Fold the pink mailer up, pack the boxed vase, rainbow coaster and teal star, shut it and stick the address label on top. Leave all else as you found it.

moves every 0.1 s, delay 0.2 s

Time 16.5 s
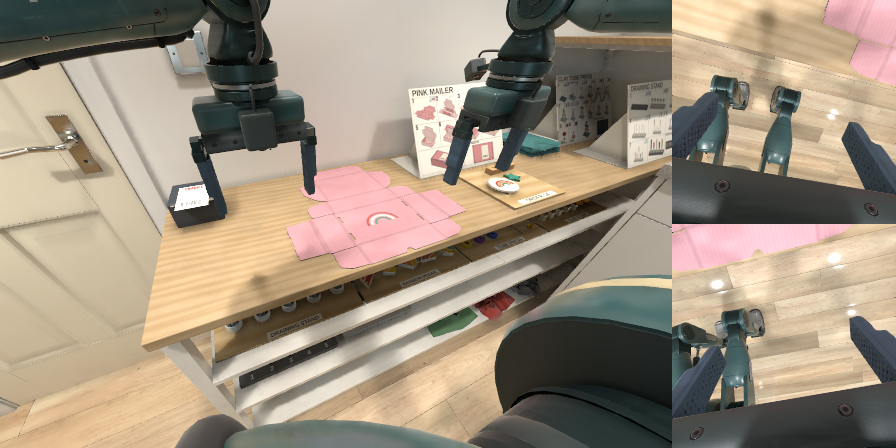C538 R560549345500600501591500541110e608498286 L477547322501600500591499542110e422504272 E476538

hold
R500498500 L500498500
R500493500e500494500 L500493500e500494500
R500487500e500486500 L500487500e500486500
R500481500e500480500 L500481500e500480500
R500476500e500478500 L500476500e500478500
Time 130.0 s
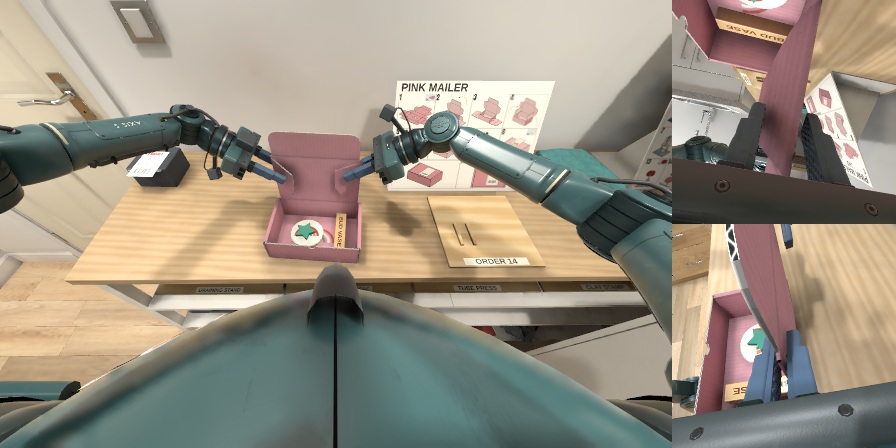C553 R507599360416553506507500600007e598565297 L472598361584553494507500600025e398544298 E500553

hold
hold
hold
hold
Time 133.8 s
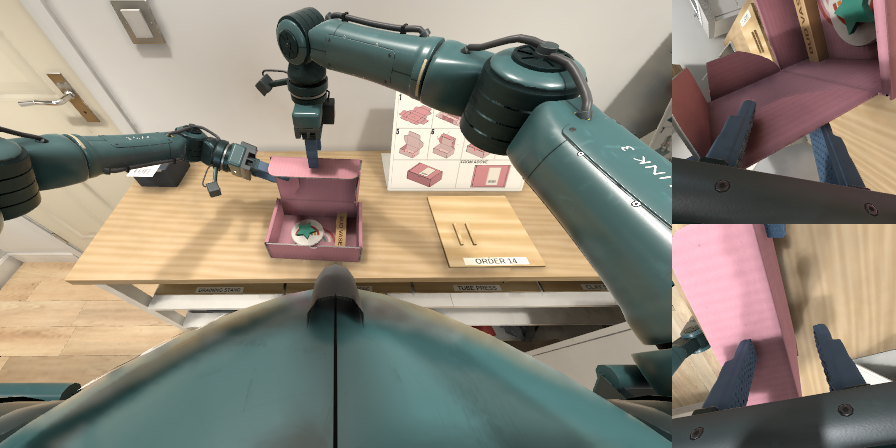C553 R489588361500600499506501600051e546533313 L470603361590543493469573561049e400546299 E500553

L464503491536525515518
L475508487528522515500e486481490
L486513484521519515500e490483492
L491513483519518515500
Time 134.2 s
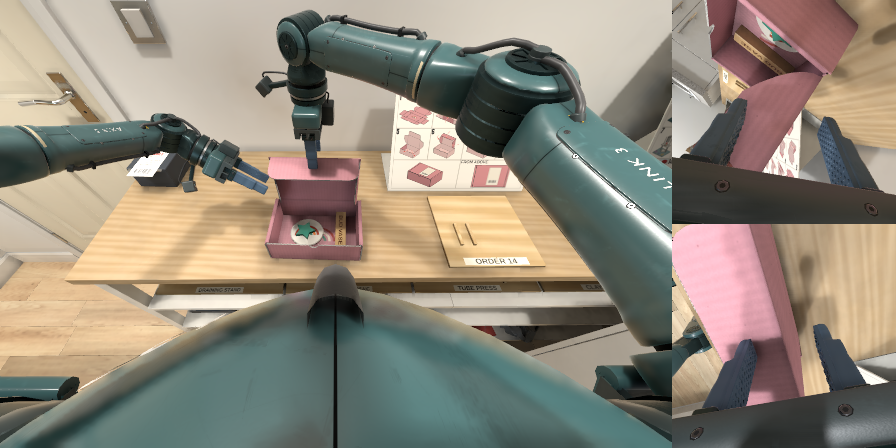C553 R489588361500600499507500600051e546533313 L456605357577564494486526596070e392539294 E500553

L501518480514515516500
L515526475508508518500
L521524477503503515500
L512512488
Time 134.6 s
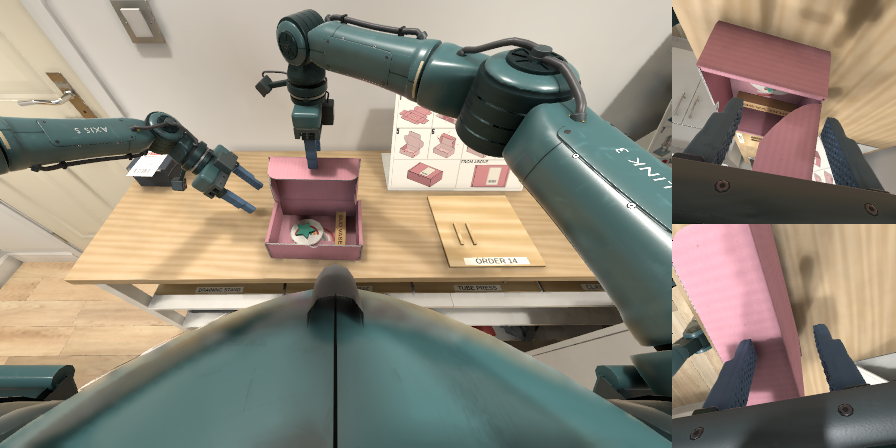C553 R489588361500600500507500600051e546533313 L454612349559581496506501600070e391533293 E500553

L503503498500500502500
hold
hold
L500509501499498500500
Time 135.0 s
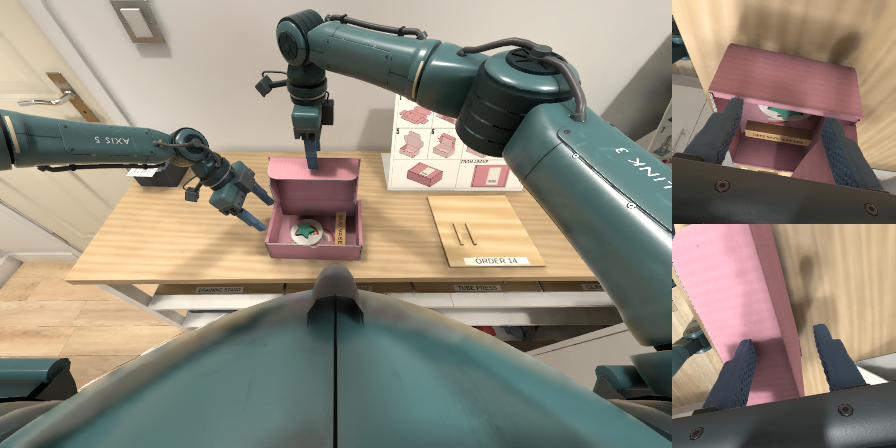C553 R489588361500600500507500600051e546533313 L459616344550587497507500600070e393531294 E500553

R500504501 L500517501500496500500
R499506498500498500500 L500518501500497500500
R499508494501497500500 L500512500
R499512486 L499508501
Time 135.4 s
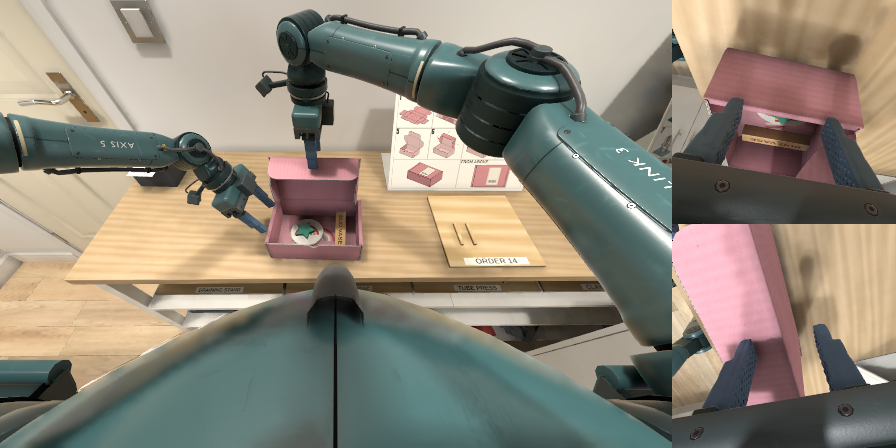C553 R489588361500600500507500600051e546533313 L459621344550587498504500600070e393533295 E500553

R499516481502499500500
R499522476504499500500e521503502
R499526473505500500500e519505502
R500528475507500500500
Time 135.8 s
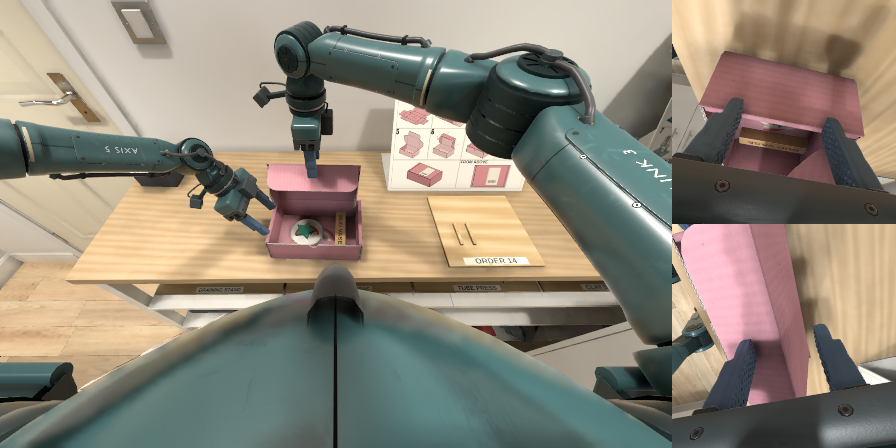C553 R489592355500600502504498600051e553534315 L459621345551586498504500600070e393534295 E500553

R500529479508500500500
R500529482510500500500
R500530485511500499497
R501530488512500499500 L500508500
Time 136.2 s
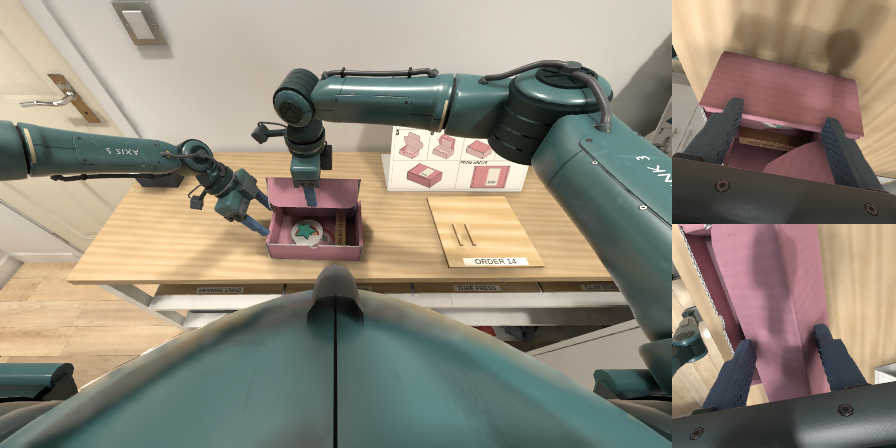C553 R488602344500599513504487599053e559537315 L459622345551586498504500600070e393534295 E500553

R501528492511500499495
R501526494508500500500
R501523494504500500509
R501520491495500500500e499508500
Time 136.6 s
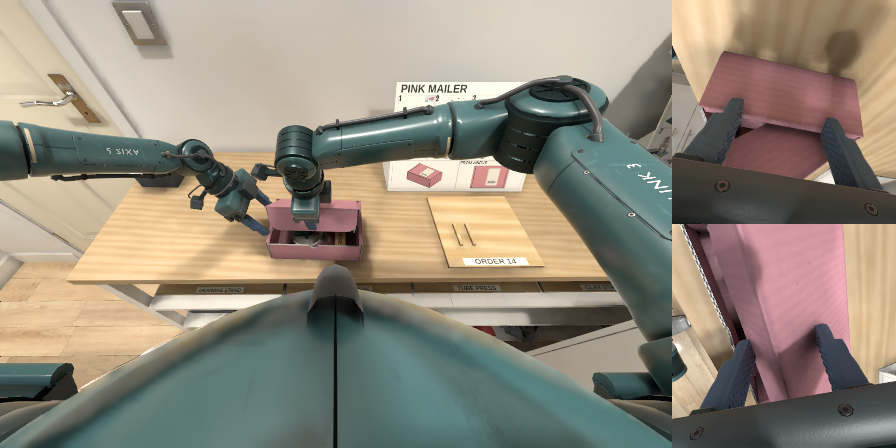C553 R488612338501596529503471595053e559541315 L459622345551586499503500600070e393534296 E500553

R500517488485500500505e501510499
R500513488481500501500e501511499
R500511489481500501504
R500512490485500500500
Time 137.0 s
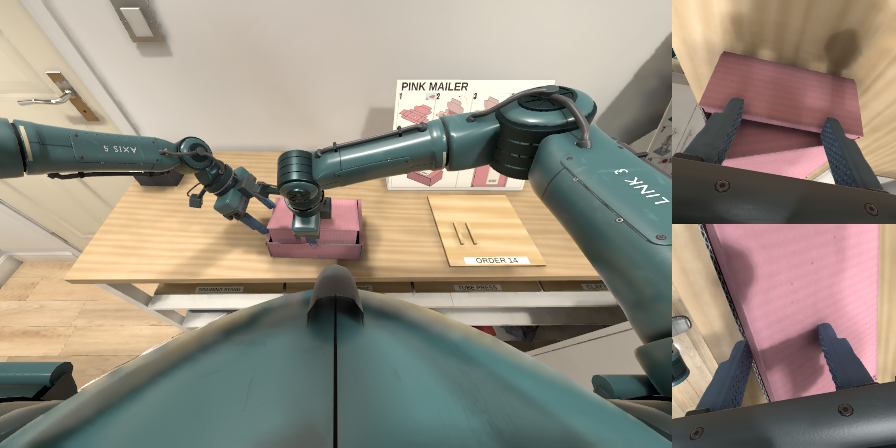C553 R488618333501598520503480598059e559544314 L459621345551586499503500600070e393534295 E500553

R499511493489500500500
R499510496493500500500
R500509499
hold
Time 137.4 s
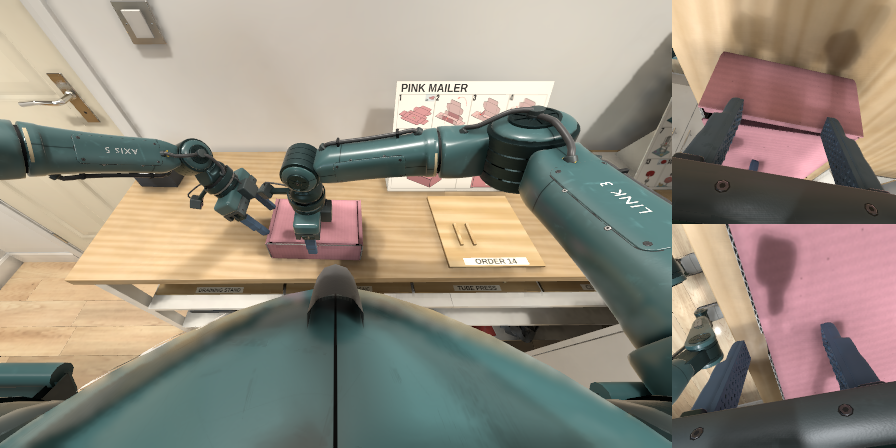C553 R488623330501600501504499600063e558548314 L459621345551586499503499600070e393534295 E500553

hold
R508487504499500502460
R517471509499500506460 L499507500
R529470518500500512460 L499500500
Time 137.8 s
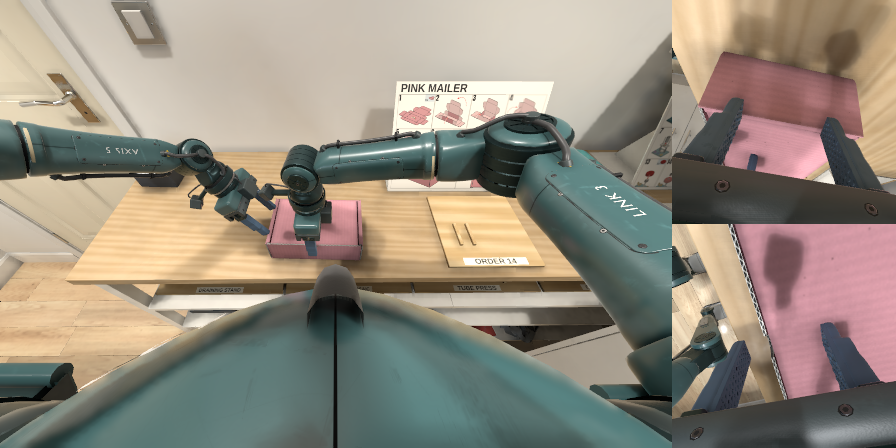C553 R488623330500600501504499600063e560548314 L459621345551586499503499600070e393534295 E500553

R537481523500499516460 L499492499500500502464
R541487527499499518460e562501484 L498481495503499505500e490487491
R541488526500500519465 L495472490507497509500e486481485
R541488526500500519500 L493470488509496511500e485478482
